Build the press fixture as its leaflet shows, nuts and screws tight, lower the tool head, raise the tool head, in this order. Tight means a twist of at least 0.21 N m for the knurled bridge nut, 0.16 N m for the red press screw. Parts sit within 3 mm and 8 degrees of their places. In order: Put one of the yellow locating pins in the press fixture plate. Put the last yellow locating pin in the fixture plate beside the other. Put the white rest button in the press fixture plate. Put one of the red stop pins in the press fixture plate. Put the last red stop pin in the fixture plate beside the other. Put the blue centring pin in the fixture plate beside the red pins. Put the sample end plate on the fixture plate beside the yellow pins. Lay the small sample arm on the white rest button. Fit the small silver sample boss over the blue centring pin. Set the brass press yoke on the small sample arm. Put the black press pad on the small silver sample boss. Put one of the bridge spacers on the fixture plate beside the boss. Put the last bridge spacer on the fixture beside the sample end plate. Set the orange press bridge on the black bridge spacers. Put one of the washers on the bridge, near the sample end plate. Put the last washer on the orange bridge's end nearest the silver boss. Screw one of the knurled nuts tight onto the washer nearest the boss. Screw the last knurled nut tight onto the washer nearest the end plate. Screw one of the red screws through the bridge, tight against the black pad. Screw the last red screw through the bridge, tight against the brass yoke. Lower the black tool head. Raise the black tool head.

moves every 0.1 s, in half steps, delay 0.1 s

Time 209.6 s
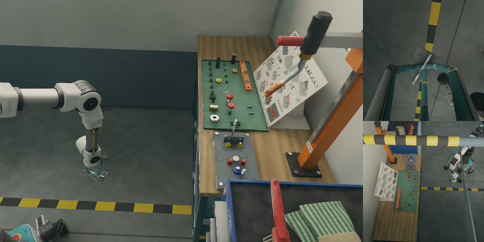C547 R381804432495600503460501409002t500491698i506505698m497505699e409644418

R503446496e498452496
R501444497e498450496
R501440497e499448498
R501442497e498450496
R501440497499500498500e499446498
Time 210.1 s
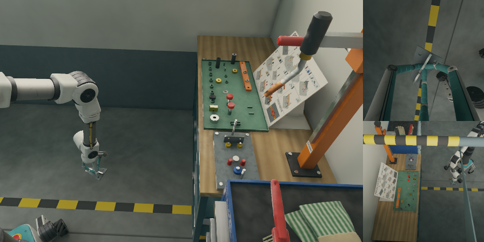C547 R382793431495600503460501409002t500491698i506505698m497505699e409633418

R501444497t500515495e496450497
R502442495e496448497
R502446495e496450495
R501450497e495454494
R501458497e496464495
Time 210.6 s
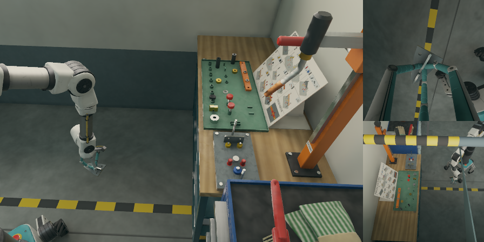C547 R382783431495600503460500409002t500491699i506505698m497505699e408622417

R501466497e496472497
R501474497500500500500e497482499
hold
hold
hold
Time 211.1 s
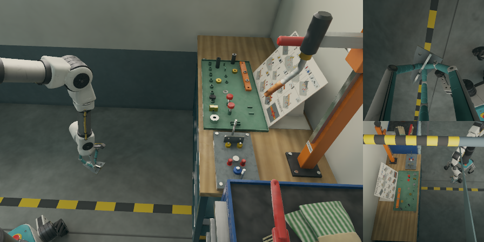C547 R382779431495600502460500409002t500491699i506505698m497505699e408618417

hold
R502482499500508500500
R505468502500518500500
R507452506500532500500
R511438508500542500500
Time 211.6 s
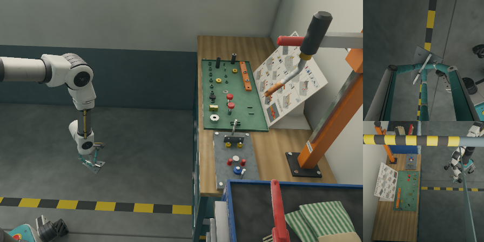C547 R383776431496600503452500412002t500491699i506504698m498505699e410615417

R511424510500552500500
R515412513500562500500
R515404513500568500500
R513398514500572500500
R513396514500574500500
